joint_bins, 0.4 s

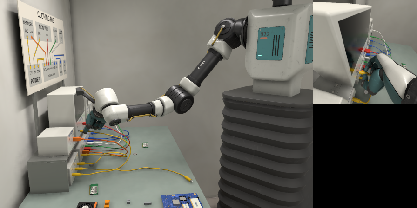R joints 23 25 67 -24 -91 134, 453 -582 138, 37 -36 -85, -69 -72 0, 0, tips 15 35 106, 19 55 108, 6 45 62, -10 43 56, -22 42 51. Torso joints 444. Base. Camera 959 319 470, -71 -68 -21, -69 72 0

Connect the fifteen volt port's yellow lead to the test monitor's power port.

123 127 132 121 134 137 0 128 128 128 128 128 128 128 128 128 128 128 128 128 128 128 128 128 128 128
